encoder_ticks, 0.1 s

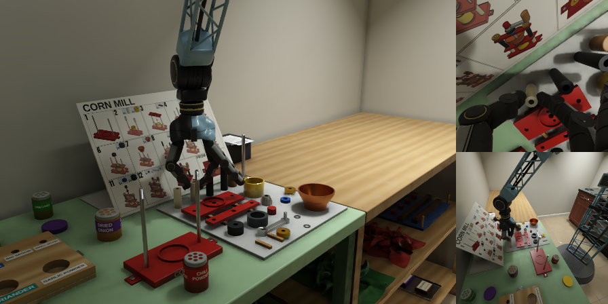R joints 13 76 -22 69 34 40 104, 783 -343 63, 0 0 -100, -86 -50 0, 13, tips 0 -21 175, 30 115 165, 0 16 177, -30 115 165. Torso joints 810. Camera 320 546 431, 37 -89 -28, -92 -38 -1
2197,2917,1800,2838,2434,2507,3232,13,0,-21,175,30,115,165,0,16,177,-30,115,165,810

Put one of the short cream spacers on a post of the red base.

2190,2886,1796,2863,2429,2515,3228,0,0,-9,171,30,110,168,0,-2,170,-30,110,168,810
